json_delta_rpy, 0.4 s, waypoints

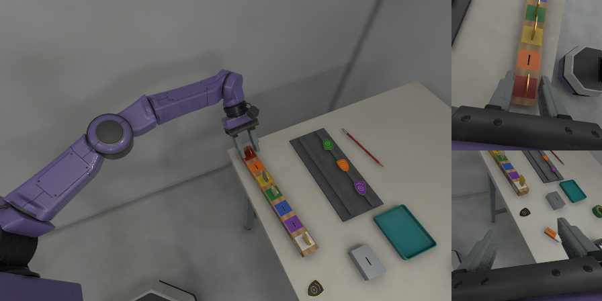R 506 -185 161, 57 57 -59, 82 -39 42, 94. L 654 315 51, 0 -62 -79, -100 0 0, 40. Camera 442 -39 700, 19 50 -84, 90 -44 -6

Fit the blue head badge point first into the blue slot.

{"right": {"position": {"x": -0.2, "y": 0.1, "z": 0.9}}, "left": {"position": {"x": 4.8, "y": -35.7, "z": 40.0}, "rotation": {"roll": 0.1, "pitch": 0.1, "yaw": 0.1}}}
